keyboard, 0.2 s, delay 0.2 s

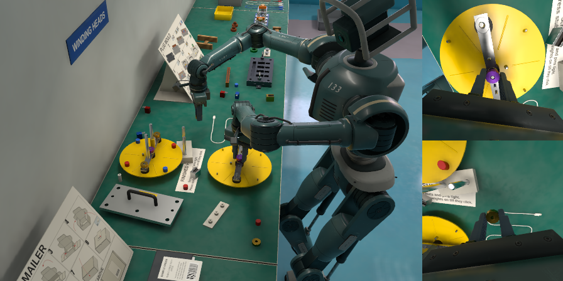R -50 1012 1509, 0 100 -1, -19 1 98, 25. L 105 1053 1294, 0 100 0, -84 0 54, 27. Base. Camera 1135, 0 60 80, 100 0 0

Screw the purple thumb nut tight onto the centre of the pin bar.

R> x24 L> e25 x27
